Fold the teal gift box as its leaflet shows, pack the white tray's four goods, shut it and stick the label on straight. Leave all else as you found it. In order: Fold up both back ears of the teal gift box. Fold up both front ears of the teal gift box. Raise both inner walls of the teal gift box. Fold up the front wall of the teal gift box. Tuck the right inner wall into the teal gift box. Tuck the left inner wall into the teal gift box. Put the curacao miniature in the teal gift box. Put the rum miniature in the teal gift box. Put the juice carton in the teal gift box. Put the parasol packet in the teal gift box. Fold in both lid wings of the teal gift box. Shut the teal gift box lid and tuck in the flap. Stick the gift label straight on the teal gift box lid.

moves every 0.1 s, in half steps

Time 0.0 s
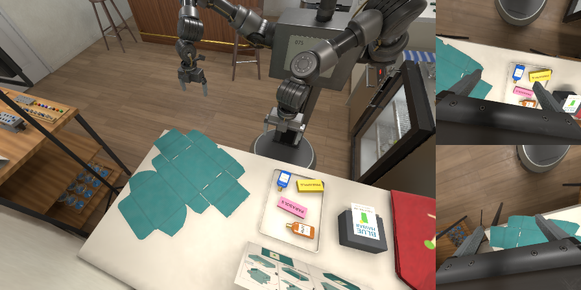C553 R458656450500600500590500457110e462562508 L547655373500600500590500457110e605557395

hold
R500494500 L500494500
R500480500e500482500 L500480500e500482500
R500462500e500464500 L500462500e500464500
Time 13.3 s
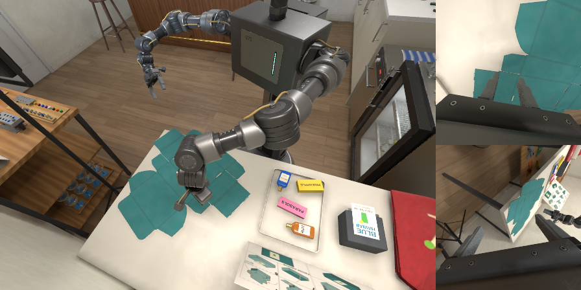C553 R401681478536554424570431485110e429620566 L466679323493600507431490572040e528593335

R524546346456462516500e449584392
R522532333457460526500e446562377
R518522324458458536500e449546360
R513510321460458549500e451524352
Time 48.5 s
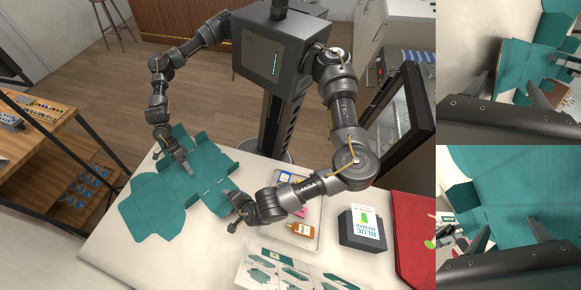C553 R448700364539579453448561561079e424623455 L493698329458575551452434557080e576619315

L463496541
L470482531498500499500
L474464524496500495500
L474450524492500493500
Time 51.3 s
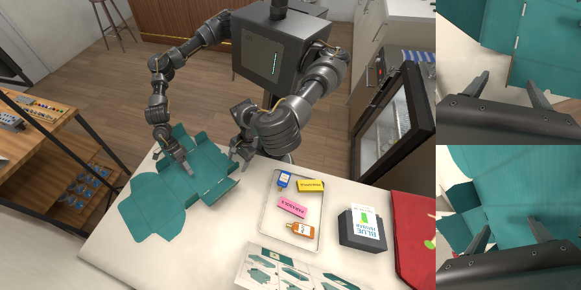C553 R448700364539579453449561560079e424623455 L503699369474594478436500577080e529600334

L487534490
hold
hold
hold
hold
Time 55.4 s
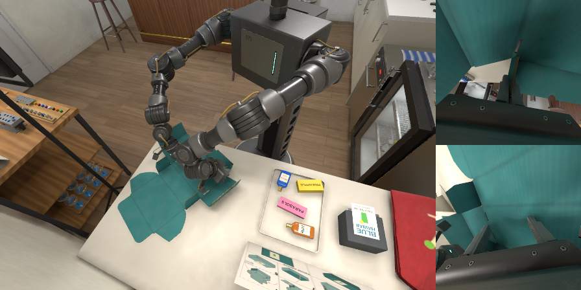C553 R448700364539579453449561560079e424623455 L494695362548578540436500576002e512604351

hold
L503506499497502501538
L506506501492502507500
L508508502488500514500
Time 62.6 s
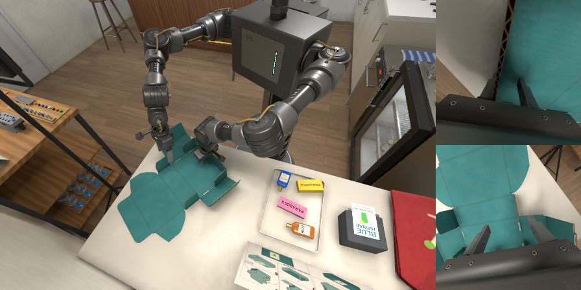C553 R423681375486597482435505576080e429594446 L466707384482597519423498436040e522610340

R425530498510502515500
R446528497
R475514495501500503500
hold
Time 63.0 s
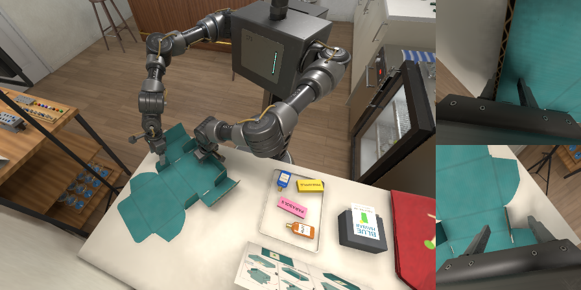C553 R414685375482597484436500577080e432596443 L466707384482597519423498436040e522610340

R498502499
hold
hold
R491532492500500500460
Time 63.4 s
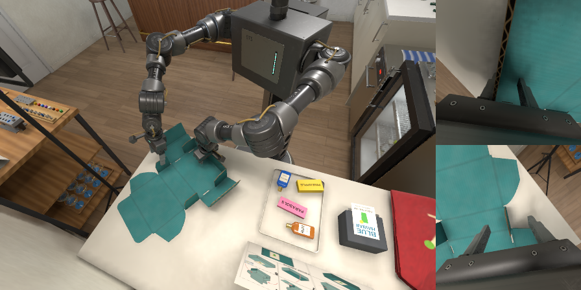C553 R414685375481597484436500577080e432596443 L466707384482597519423498436040e522610340

R485560487500500500460
R481576485501500498460
R483568481500500500464
R487562483
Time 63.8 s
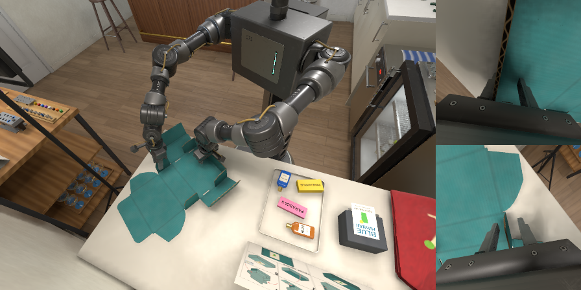C553 R412697373482597485436500577040e436606439 L466707384482597519423498436040e522610340

R493554484
R494534490
hold
hold
hold
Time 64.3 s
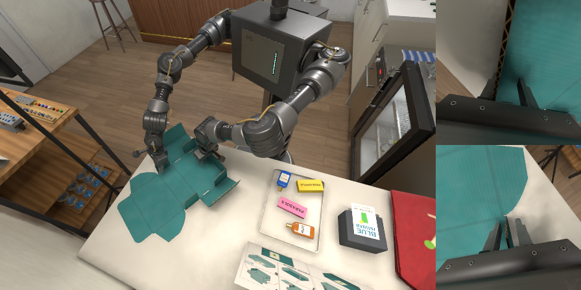C553 R411703371481597484436500577030e439612436 L466707384482597519423498436040e522610340

hold
R497504498
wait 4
R497506498
hold
R497506498
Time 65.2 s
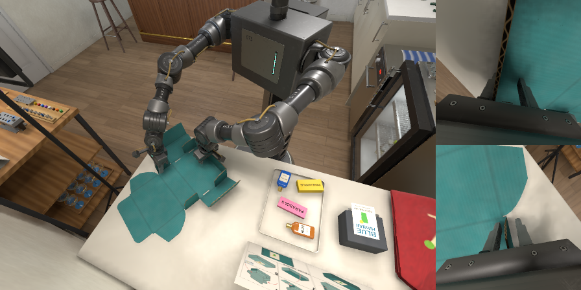C553 R411704371481597484436500577030e439613436 L466707384482597519423498436040e522610340

hold
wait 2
R497504498501500498497
hold
R497506498500500500497
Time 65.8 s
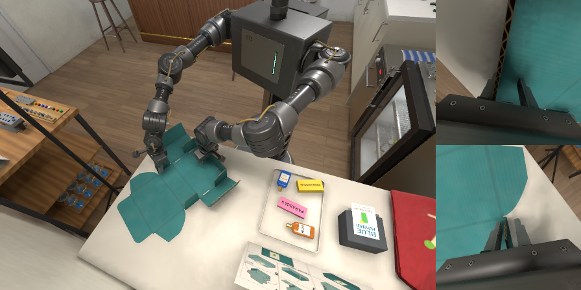C553 R410704371482597485436500577027e440613436 L466707384482597519423498436040e522610340

R497504498500500500497
hold
R498502496500500500497
hold
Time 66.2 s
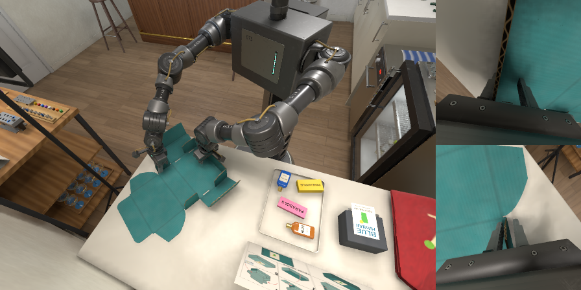C553 R410704371481597484436500577021e440613436 L466707384482597519423498436040e522610340

R498502499500500500497
hold
R497502498501500498497
hold
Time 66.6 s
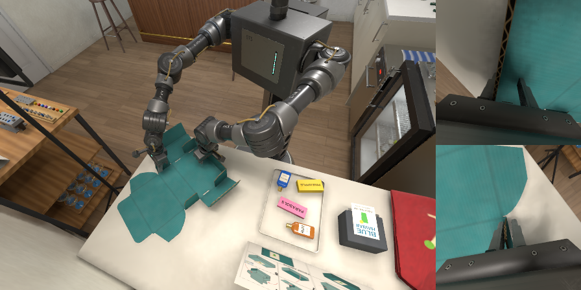C553 R410704371482597484436500577015e439613436 L466707384482597519423498436040e522610340

R498504499499500502497
R500498500490500513500
R503488499482500524497
R504480500476500530500
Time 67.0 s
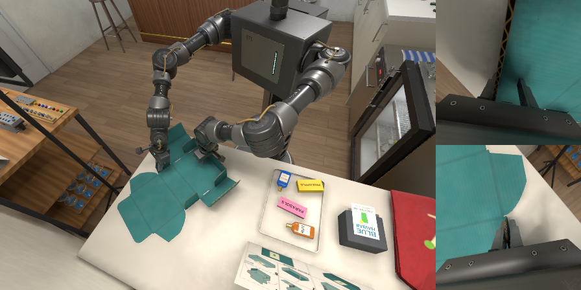C553 R411702371471593476436499577008e434610440 L466707384482597519423498436040e522610340

R505480503473500531497
R507482504473500531500
R508484507474500529500e481488521
R514484512476500530500
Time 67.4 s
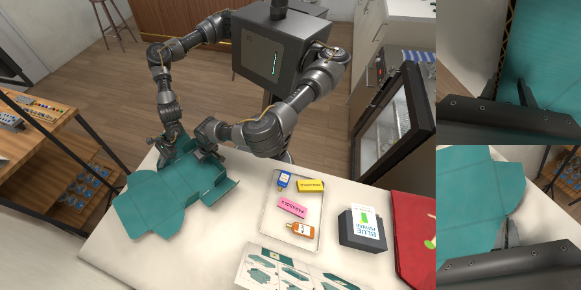C553 R413698372452578460436500577003e428607447 L465707384482597519423498436040e522610340

R521484519477500528497
R536492530
R550500538500498500500
R563510543509496489507
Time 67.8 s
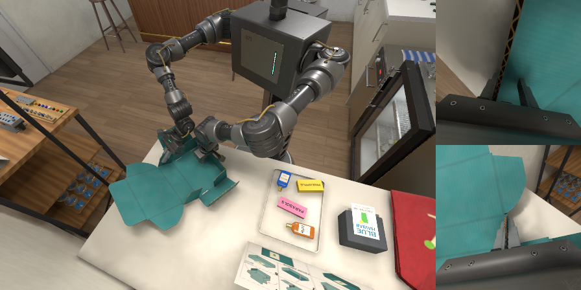C553 R417695378441566454438500579002e427608448 L466707385483597519423499437041e522610340

R572520544514494483500 L492518493
R568534542518492480500
R557540533513494485500
R542542524510496487500
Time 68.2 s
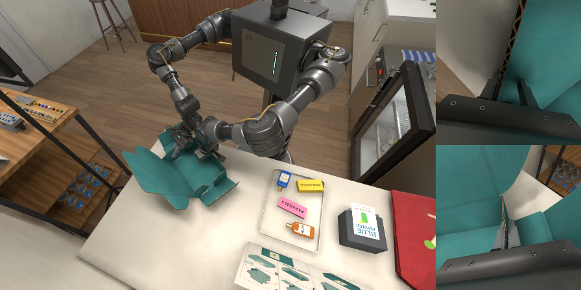C553 R427698386446573457437500578003e427609449 L466707385483597519423499437041e521610340

R532542516510496487500
R526538510e506512494
Re508512491
hold
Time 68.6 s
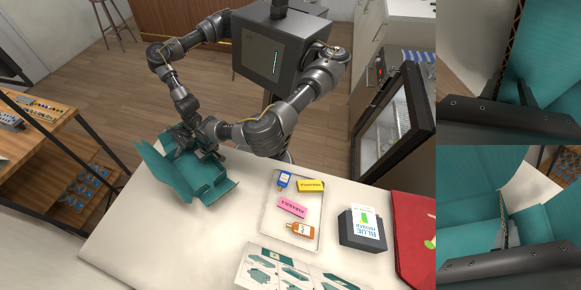C553 R430700387451578461437500578003e427609449 L466707385483597519423499436041e522610340

hold
hold
L498498499
L503474502
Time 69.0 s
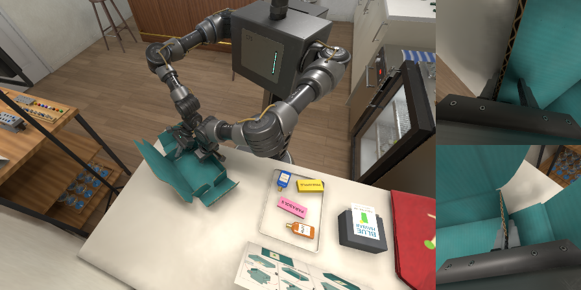C553 R430700388452578461437500578003e427609449 L467707385483597519423499436040e522610340

L507438504e506448490
L506406501
L510394494500504500500
L511396485499508502500
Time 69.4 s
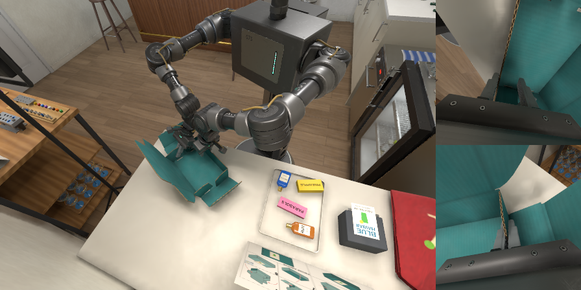C553 R431700387453579460436501577002e427608449 L469689385483597519422499437040e524598338

L519420472494520503500
L524450458490530506500
L525468452487534506500
L524472449487536506500e535462483
